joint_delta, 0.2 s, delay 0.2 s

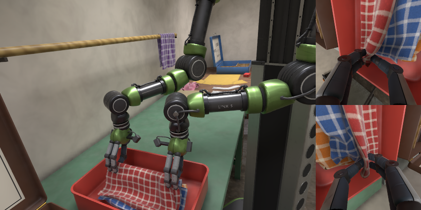R joints -1 12 73 -3 -89 -33, 592 -172 93, 47 32 -82, 68 46 57, 0, tips 0 -11 147, 12 5 148, -12 6 147. L joints -37 5 82 5 -89 71, 465 15 93, 47 33 -82, -68 -46 -57, 0, tips 0 9 145, 12 -5 147, -12 -3 147. Torso joints 782. Base. Camera 706 433 521, -43 -84 -33, -87 49 -10

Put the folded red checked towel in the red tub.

R502498489488493499499t500535478i500472483m500475485 L498499490524505500500t500470481i500525485m500525486 B500500500
